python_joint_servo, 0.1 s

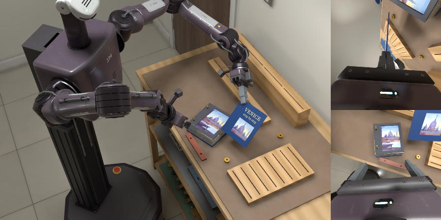R joints 123 6 -132 122 -18 -14 -56, 383 102 153, 25 51 -83, 94 -31 9, 110. L joints 66 74 -85 89 -19 41 115, 573 269 181, 41 -82 -39, 35 54 -77, 2. Torso joints 764. Base. Camera 874 -925 1498, -32 59 -74, 90 42 -6
right.servo_j([2.147, 0.099, -2.298, 2.126, -0.313, -0.240, -0.971])
right.gripper.move(0.110)
left.servo_j([1.150, 1.296, -1.490, 1.552, -0.336, 0.718, 1.999])
left.gripper.move(0.002)
torso.move(0.764)
base.move(0.000, 0.000, 0.000)

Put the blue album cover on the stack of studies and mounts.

left.servo_j([0.974, 1.391, -1.451, 1.619, -0.135, 0.808, 2.155])
left.gripper.move(0.000)
